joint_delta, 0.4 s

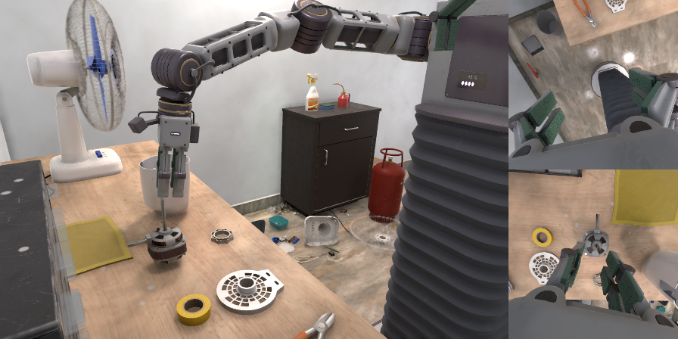R joints 99 16 -124 41 -64 69 34, 804 -237 195, 14 -3 -99, -24 -97 -1, 39. L joints 120 47 -90 114 -62 101 -110, 439 137 462, 0 0 -100, 0 -100 0, 112. Torso joints 475. Camera 1003 439 490, -48 -80 -36, -86 51 0

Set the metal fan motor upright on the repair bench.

R490492498486498495507500
